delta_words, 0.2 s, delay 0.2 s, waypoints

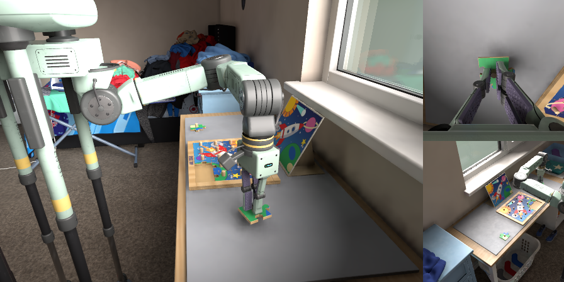R 87 384 511, 0 100 0, -40 0 92, 9. Base. Camera 452, -1 41 91, 100 3 0

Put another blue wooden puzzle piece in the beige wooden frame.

R left 58 up 17 away 121 cw 10 close 2 B500500500
